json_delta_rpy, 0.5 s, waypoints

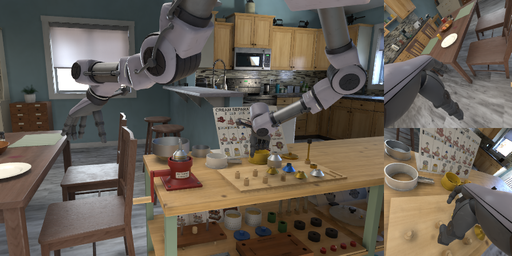R 241 -553 907, 10 2 -99, 5 -100 -2, 36, tips 15 12 113, 24 81 114, 5 44 74, -11 40 66, -27 38 59. L 641 -27 1046, 0 0 -100, -100 0 0, 96, tips 15 12 123, 26 -105 124, 5 -106 125, -16 -106 122, -40 -102 103. Base. Camera -34 564 1241, 45 -87 -19, -89 -46 0

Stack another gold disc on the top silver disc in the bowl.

{"right": {"position": {"x": -75.4, "y": -57.1, "z": -46.1}, "rotation": {"roll": -0.6, "pitch": 1.8, "yaw": -3.1}, "thumb": {"thumb_x": -0.2, "thumb_y": -0.2, "thumb_z": -0.2}, "middle": {"middle_x": 0.0, "middle_y": 0.0, "middle_z": 0.1}, "ring": {"ring_x": 0.0, "ring_y": 0.1, "ring_z": 0.2}, "little": {"little_x": -0.3, "little_y": 0.0, "little_z": -0.5}}, "left": {"position": {"x": 0.1, "y": 0.0, "z": 0.0}}, "base": {"forward": 0.1, "left": -0.1, "turn_left": 0.0}}
